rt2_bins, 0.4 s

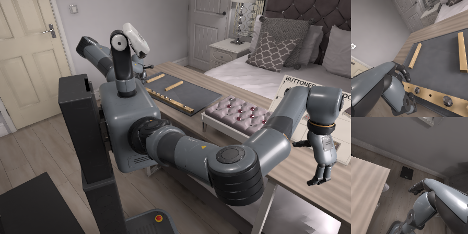R 514 -393 244, 2 45 -89, 0 -89 -45, 96, tips 17 -13 122, 29 102 125, 6 107 124, -18 107 121. L 282 718 76, 0 0 -100, -32 -95 0, 15, tips 17 -24 107, 26 -68 109, 6 -44 75, -13 -40 67. Base. Camera -56 -713 767, 31 77 -56, 92 -38 -2

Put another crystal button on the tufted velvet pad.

0 128 128 128 128 128 128 0 128 128 128 128 128 128 128 128 128 128 128 128 124 134 114 128 128 128 214 128 128 128 128 128 128 128 128 128 128 128 128 128 128 128
